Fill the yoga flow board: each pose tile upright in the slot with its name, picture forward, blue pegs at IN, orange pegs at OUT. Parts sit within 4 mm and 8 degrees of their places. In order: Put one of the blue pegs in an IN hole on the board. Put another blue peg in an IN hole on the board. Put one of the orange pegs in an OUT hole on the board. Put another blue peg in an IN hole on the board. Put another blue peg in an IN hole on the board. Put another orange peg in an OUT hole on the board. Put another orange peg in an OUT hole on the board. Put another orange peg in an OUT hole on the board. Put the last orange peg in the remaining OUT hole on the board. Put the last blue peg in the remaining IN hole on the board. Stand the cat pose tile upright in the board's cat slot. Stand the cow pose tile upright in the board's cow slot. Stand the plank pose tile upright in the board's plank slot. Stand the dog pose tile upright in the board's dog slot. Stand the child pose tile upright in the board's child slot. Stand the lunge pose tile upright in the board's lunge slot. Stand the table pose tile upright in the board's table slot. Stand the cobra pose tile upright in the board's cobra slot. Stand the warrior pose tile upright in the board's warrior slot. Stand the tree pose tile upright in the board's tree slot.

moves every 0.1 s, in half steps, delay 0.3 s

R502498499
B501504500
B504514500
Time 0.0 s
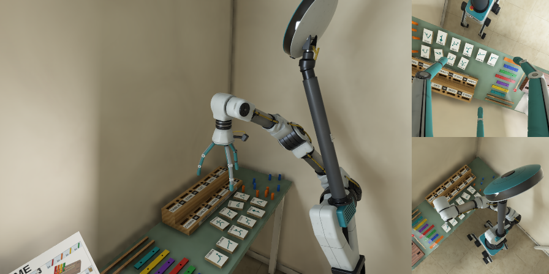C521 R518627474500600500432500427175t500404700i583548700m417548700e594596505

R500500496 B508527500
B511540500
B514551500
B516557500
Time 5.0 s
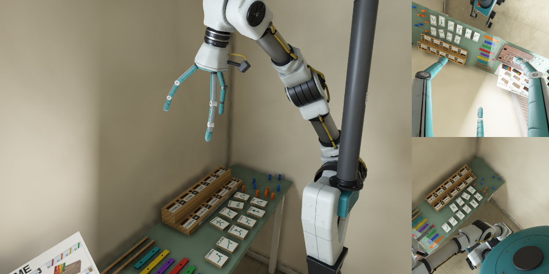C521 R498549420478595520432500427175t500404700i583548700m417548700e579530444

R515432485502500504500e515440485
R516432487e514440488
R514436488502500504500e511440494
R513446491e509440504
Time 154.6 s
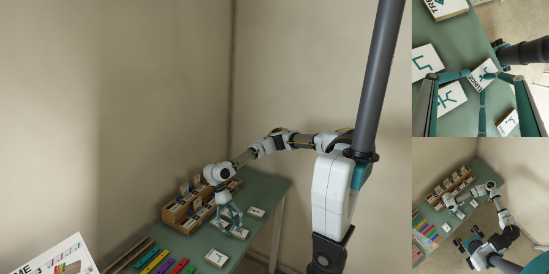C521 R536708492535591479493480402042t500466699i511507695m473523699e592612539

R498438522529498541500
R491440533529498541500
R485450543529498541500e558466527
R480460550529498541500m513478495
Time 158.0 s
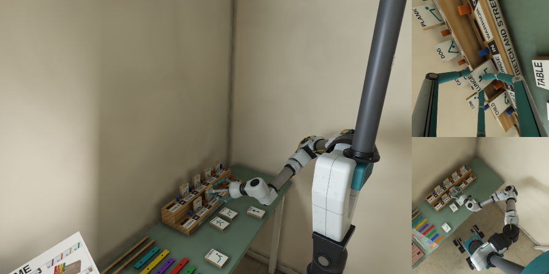C521 R508693545426541553472552420043t500466699i511507695m470521699e634627545

R507504508478500498500
hold
hold
hold
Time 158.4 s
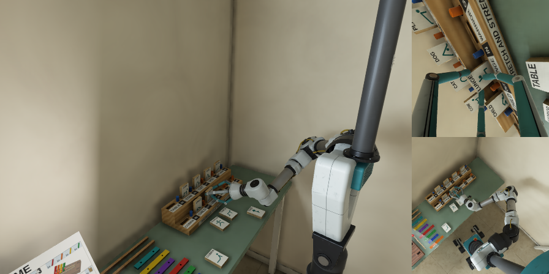C521 R508696545425545549472545415043t500466699i511507695m470521699e637626545

hold
R499494498494500489500t500508499m507490498
R499492498486500478500t500501500m500500501e488458516
R499488498481500469500t500499500i501501500m499500500e479442521
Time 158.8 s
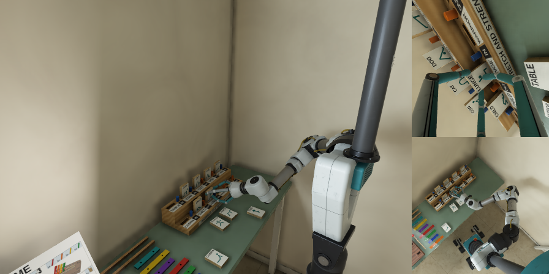C521 R509696546426548547472542414043t500466699i511507695m470521699e638625545

R499486498479500466500t500498500i502501500m499500500e473434522
R498486496479500466500t500498500i503501500m499500499
R498482496479500466500t500497500i503502501m498500500
R498470496483500473500t500492500i514508503m493502500
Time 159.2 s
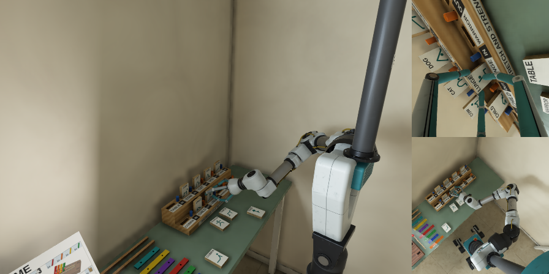C521 R509696546433561542478538410047t500464699i512507695m467522700e635618548

R501454497486500478500i521512504m492502500
R500426500484500475500t500496500i519511503m495501500
R496398502479502470500t500501500i511506501m500499499
R495374498475502463500t500501500i505503501m502498500e461372508
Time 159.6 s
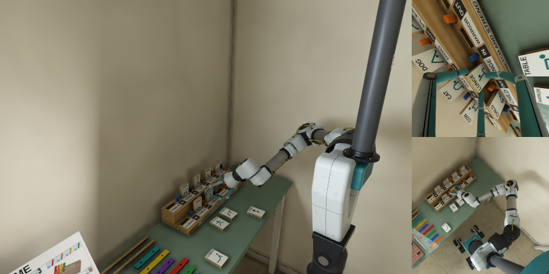C521 R510693545444575535483531406066t500456699i525515698m461524700e630608551

R498366492473504460500m502498500e457368501
R511368478472502458500e459378495
R529386461471502459500m501499500e466396489
R548432442471502459500
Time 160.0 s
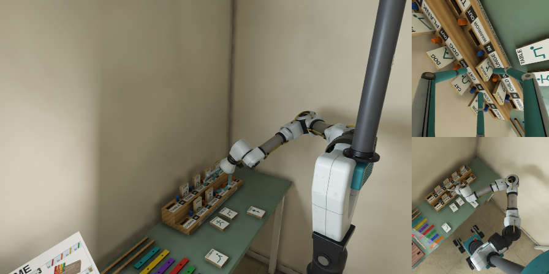C521 R510675546459587526487522403074t500457699i537522700m462522699e625590552

R562484429471504459500
R563538431472504458500
R552568442472504458500
R539592455472502458500
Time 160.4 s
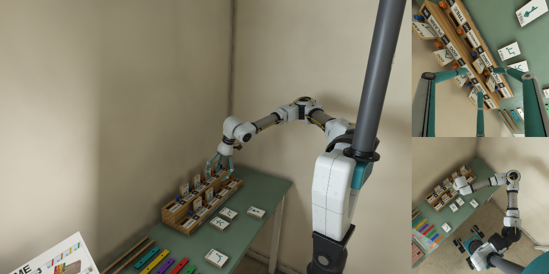C521 R518663537480597511489509401074t500457699i537522700m462522699e620576551

R524606469472502461500e431546488
R511614483472502461500e419558481
R501616493474502462500
R493610499473502460500
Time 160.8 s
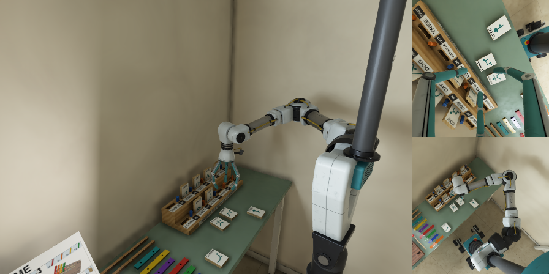C521 R527677528504600495488496401074t500457699i537522700m462522699e611581549

R490596503475502463500
R491570500480502472500
R496546500488502482500
R499522498494502489500
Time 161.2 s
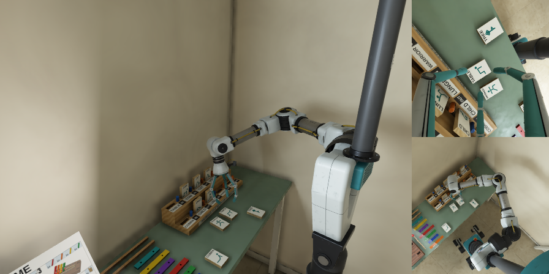C521 R527695527526594479485483403074t500457699i537522700m462522699e595593544

hold
hold
hold
hold
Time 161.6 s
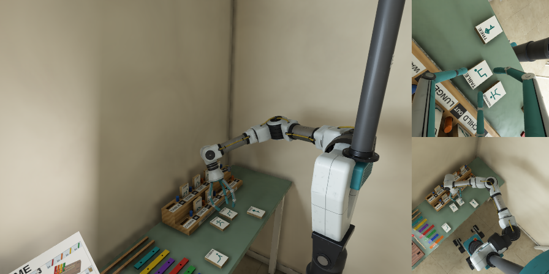C521 R527701527534590473482479404074t500457699i537522700m462522699e588599540

R499512498501500502500
R499524498
R501534497501500502500
R501532497t500503500i498498500m502499500
R501528497t500508500i493496500m507496500e492514493
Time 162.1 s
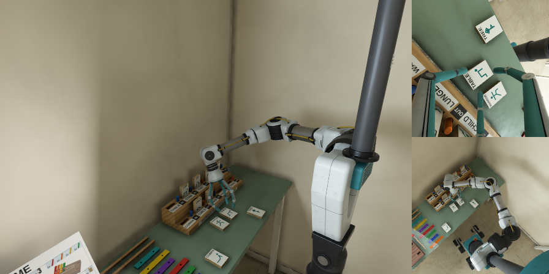C521 R527703527533591474482479404074t500457699i537522700m462522699e588600540

R501520497t500512500i490494500m510494500
R499510498t500512500i489494500m510494500
Rt500501500i495497500m500499500
Rt500504498i496498498m506493498
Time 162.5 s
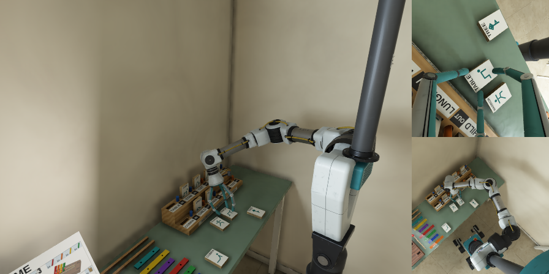C521 R527708527533591474482479404061t500463700i531518700m467520700e587603539

Rt500510497i491495496m513488496
Rt500515497i487492495m518486495
Ri490494497
R500490496504500503500m514484496
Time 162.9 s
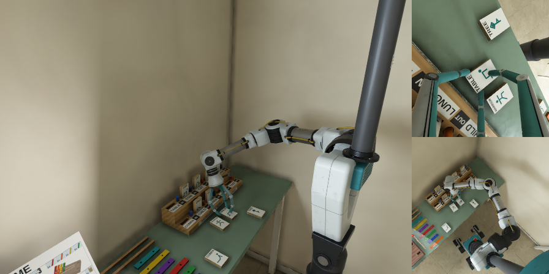C521 R527708527533591474482479404053t500464699i522513698m469521699e587603539

R499476494506498506500t500512498m512481496
R493456492512498514500
R486436487521496525500
R473422480526496534500
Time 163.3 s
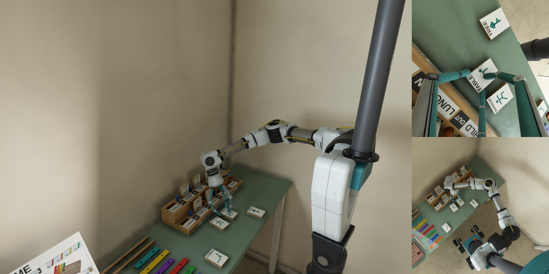C521 R527708527532591475482480404044t500466699i513507695m472523699e588602539

R458416473530496538500e543432524
R442420470531496540500m512481496e526440513
R430428468531496540500e509448504
R424434466531496540500
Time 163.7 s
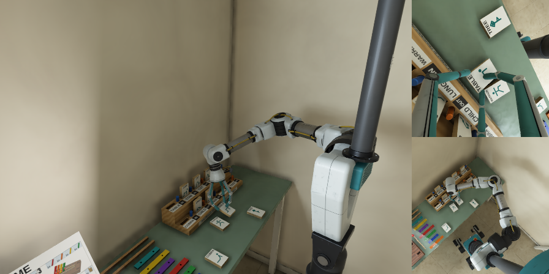C521 R522697526517598489487491401044t500465699i512507695m471522699e595592544

R420438467529494541500
R418440467531494540500
R418444467532494542500m512480495
R416444468532496542500
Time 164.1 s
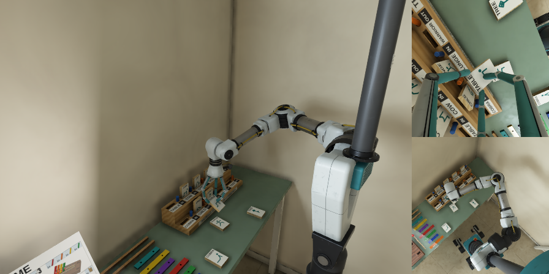C521 R509686522494600507490506401044t500465699i512507695m471521699e596584544

R416446468532496542500
R415446469532494542500
R415446469532494542500
R413448470532494542500e461512478
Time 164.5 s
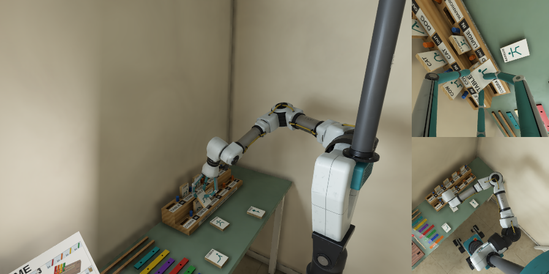C521 R493677519471593524489522403045t500465699i512507695m470520699e592583542

R411452471532496542500e453518473
R409470472532496542500e445532466
R407500472532494542500m512481496
R420532475532494542500
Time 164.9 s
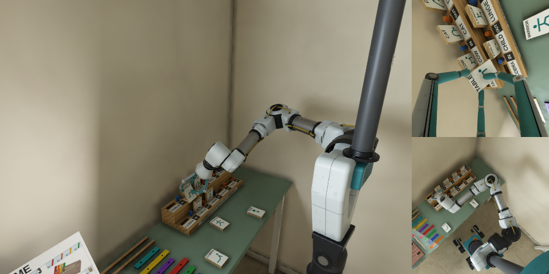C521 R477667516450578539485536408045t500465699i512507695m470520699e584584538

R445562483532494542500
R471568489529496536500
R489558492522496527500
R496534493512496518500
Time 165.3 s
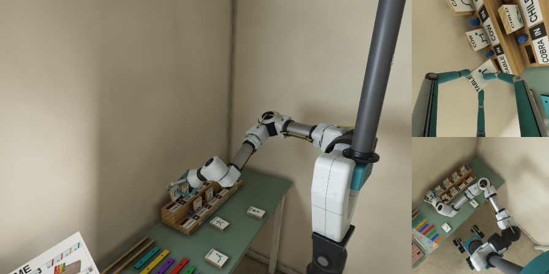C521 R463669513434556549478548415045t500465699i512507695m469520699e575596532

hold
hold
R500500500
hold
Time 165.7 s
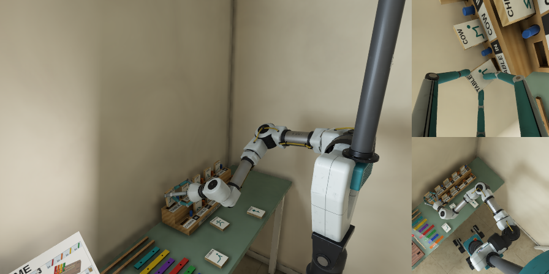C521 R461676512427543553473553419045t500465699i512507695m469520699e574606529

R501498497502500499500
R501498497
hold
Rm512480495
R500502496501500502500
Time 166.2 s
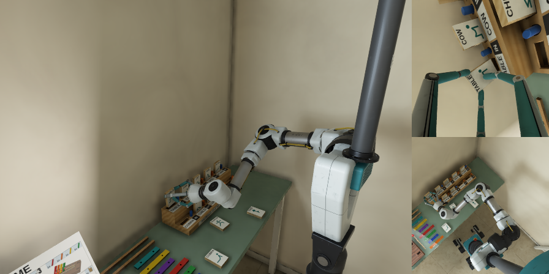C521 R461676513426542553473553420045t500465699i512507695m469520699e574606529

R501508493
R500514491501498502500e494508494
R499518489
R498518492499500503500
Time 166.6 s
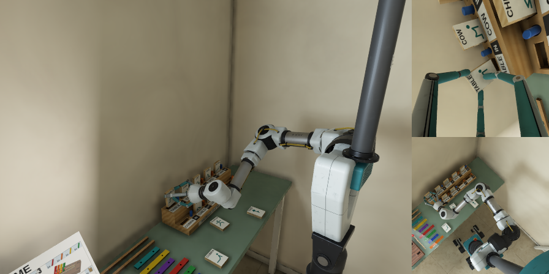C521 R461677512426542553473553420045t500465699i512507695m468519699e574607529

R500518496495500503500
R504514503485500502500
R507510508477500499500
R507504505478500498500
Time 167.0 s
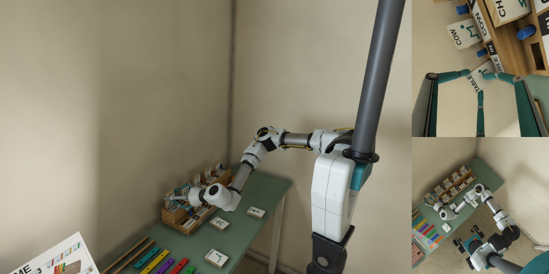C521 R460680512426541552472553420045t500464699i512507695m468519699e574609528

hold
hold
hold
hold
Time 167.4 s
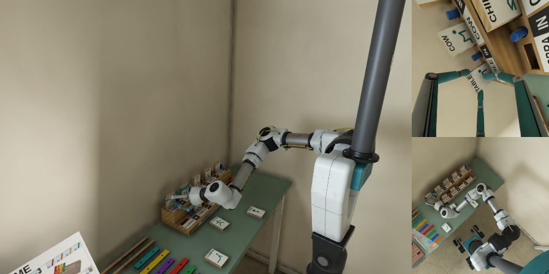C521 R461682512426547548473544414045t500464699i512507695m468519699e577609531

R499496498494500489500t500507498m507491498
R499492498487500480500t500499500m500500501
R497486499481500469500i501501500m499500500
R499486498479500466500t500499500i502501500m499500500e491434505
R499486498479500466500t500498500i503502500m498500499
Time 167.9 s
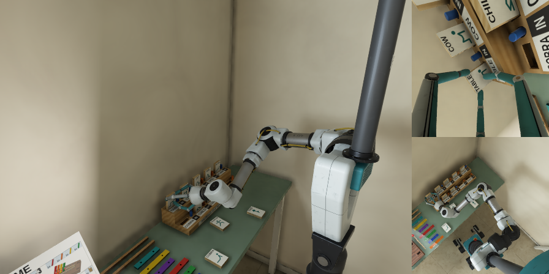C521 R461682512427550547474543413046t500464699i512507695m468519699e577607531

R500484496480500468500t500497500i503502500
R509474491483500473500t500492501i514508503m493503500
R519460485486500478500t500494500i519511503
R535440472482500476500t500498500i517510503m496502500
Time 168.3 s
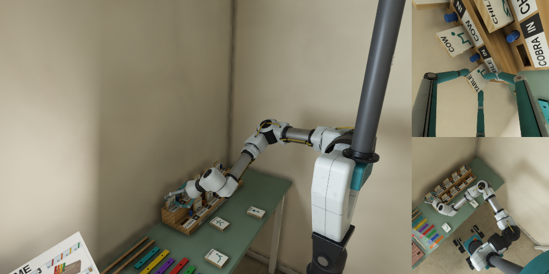C521 R462682512438568540481536409051t500461699i515509695m465521699e575597532

R549428460479500470500i510506502m501500500
R563432440475500463500m503499500e504416500
R574452423475500459500i502501501
R576486410474502457500m502499500
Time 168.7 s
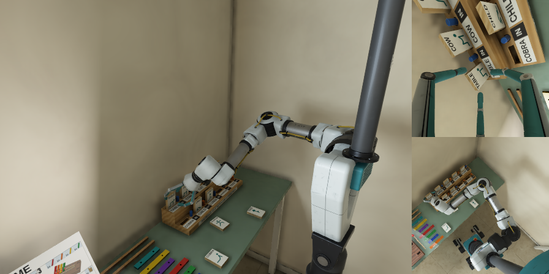C521 R466676509448579533486530406074t500456699i534520698m460523699e576586533

R571518406474502457500
R565542407473502460500
R561556412473502460500e470526478
R557562414473502460500e465536474
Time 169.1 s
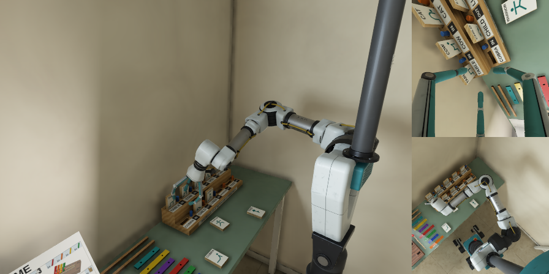C521 R479670497467592520491518402074t500456699i537521700m462522699e575578531

R554564415473502460500e464544472
R553568414473500460500e466550471
R553568414473500460500
R553568414473500460500
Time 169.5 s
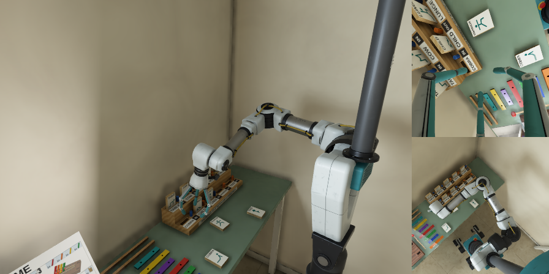C521 R490680481489599506492505400074t500456699i537521700m463522699e570583527

R551568415473502460500
R547562424473502460500
R539554435474502462500
R529540450479500470500
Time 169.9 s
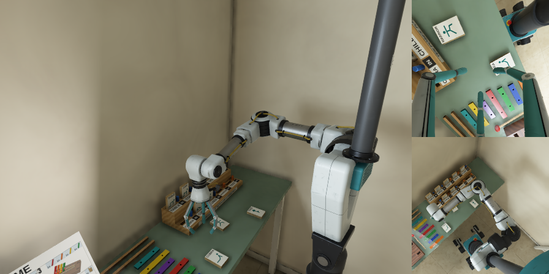C521 R501691467512599491492492401074t500456699i537521700m463522699e564593521

R520526466487500480500
R513514482
R506506490497500495500
R502500495499500498500
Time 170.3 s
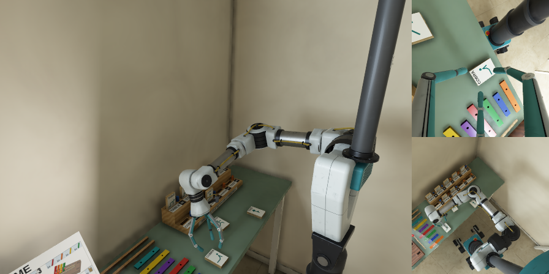C521 R508700456532592477488480403074t500456699i537521700m463522699e560603516

hold
R499498498
hold
hold
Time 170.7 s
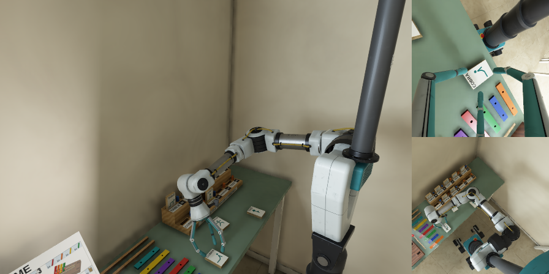C521 R509701454535591475487479403074t500456699i537521700m463522699e560604515

hold
R500500500
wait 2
R501512497e497502495
R501524497
R501532497
R501534497t500503500i498499500m502498500
R499528498t500508500i493496500m507495500
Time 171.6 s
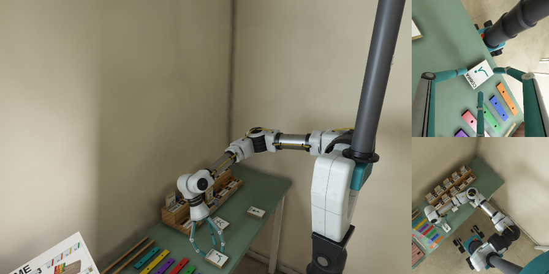C521 R509702454535591475487479403074t500456699i537521700m463522699e560605514

R501520497t500512500i490494500m510494500
Rt500512500i489494500m510494500
R501504497t500501500i495497500m500499500
Rt500504498i496498498m506493498
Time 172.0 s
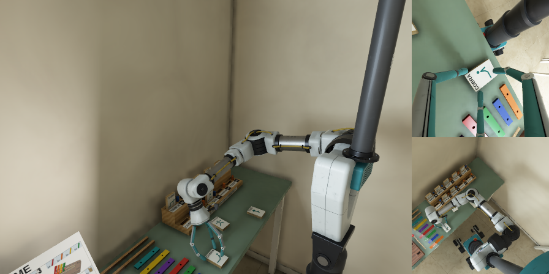C521 R509708454535591475487479403064t500462700i533519700m467519700e559608513

Rt500510497i491495496m513488496
Rt500515497i487492496m518486495
Ri490494497
R501494497503500501500t500515498i494496499m516483496
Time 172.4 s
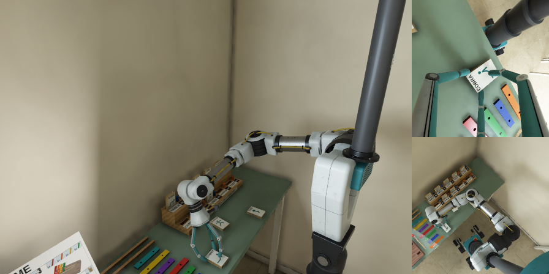C521 R509708454534591475487479403055t500464699i524514698m469520699e559608513

R503484496506500506500m514480495
R502468499512500514500t500514497
R504454503519498526500m513479496
R501444506526498534500e515422535
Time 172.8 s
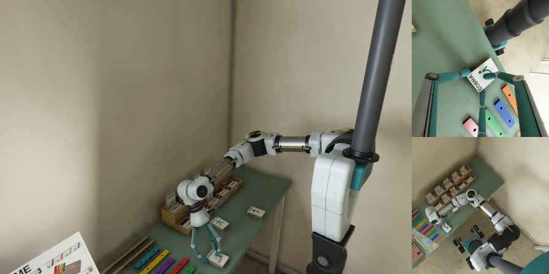C521 R509708454534591476487479403043t500466699i512507695m473523699e559608513

R496440514528496539500
R488442525529496541500
R482450533529496541500
R478458542529498541500
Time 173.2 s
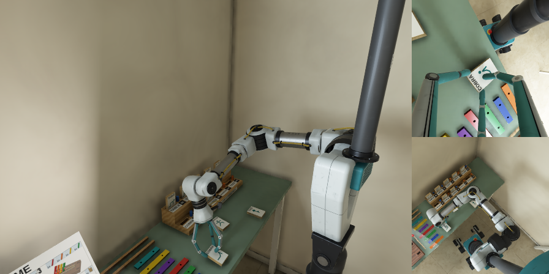C521 R509702456521597487491489401043t500466699i511506695m471522700e562597519

R473468547530498543500m514479495
R471476550532498542500
R469482551532496542500
R467486552532496542500
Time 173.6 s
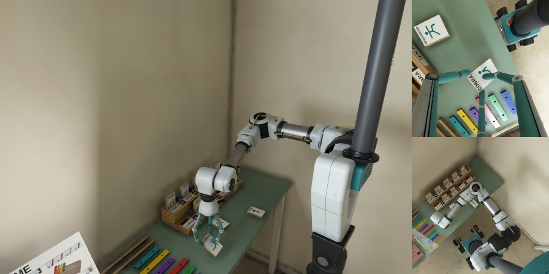C521 R504694463497600504493504400043t500466699i511506695m471522700e565587523

R466490555532496542500m513478495
R467492557530496543500
R465492556529496541500
R463492557530496543500e505524504
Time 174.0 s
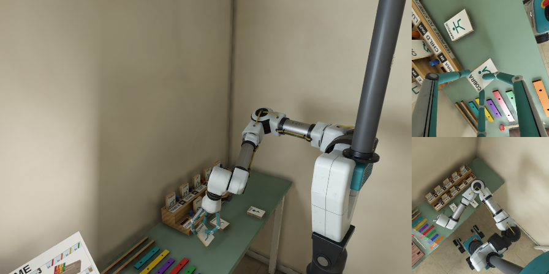C521 R497691474474594522492520402043t500466699i511506695m471521700e567585525

R463492557532496542500e505530504
R461494558532496542500e516562512
R459498559530496543500e528592519
R461504558530498543500e541618521
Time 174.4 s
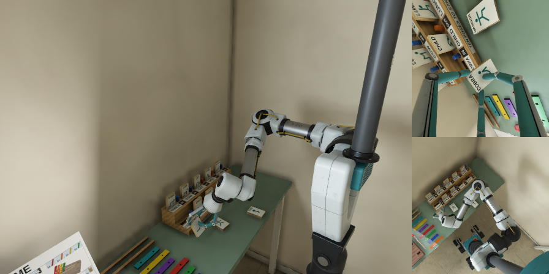C521 R490689485452580536488534407043t500465699i511506695m470520700e568588526

R466510555533498543500e544628514
R475514541527498537500e541616505
R485516527523496529500e532588500
R492512511e521558497
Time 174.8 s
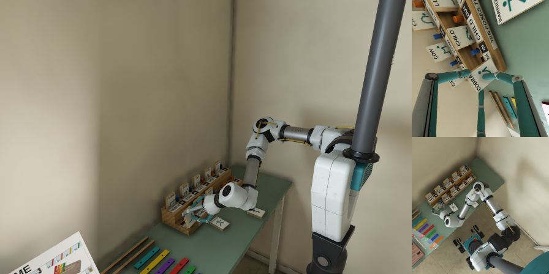C521 R482688496435560547480546414043t500465699i511506695m470520700e573605529

R497508504508498510500
hold
hold
hold
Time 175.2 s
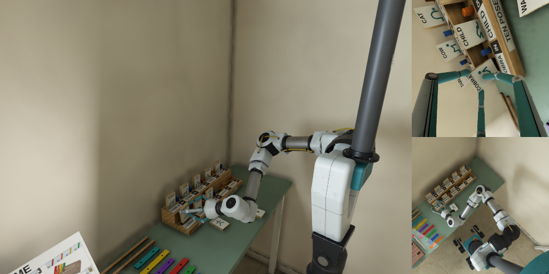C521 R479690501427544552474552419043t500465699i511506695m470520700e578617529

hold
R499502494
R498506492499498503500e511520499
R496512489e514532497
R497516490e516538496
